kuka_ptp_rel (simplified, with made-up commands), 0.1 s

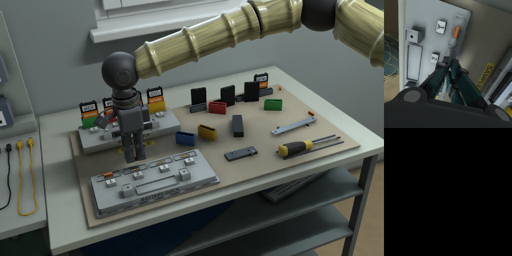R joints 106 11 70 81 108 77 -5, 802 119 84, 0 0 -100, 94 -35 0, 6. Torso joints 500. Base. Camera 70 503 667, 66 -52 -54, -64 -76 -5

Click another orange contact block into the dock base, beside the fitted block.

PTP_REL {A1 -0.26, A2 -0.15, A3 -0.26, A4 0.02, A5 -0.17, A6 -0.38, A7 0.14}
GRIP(0.0)
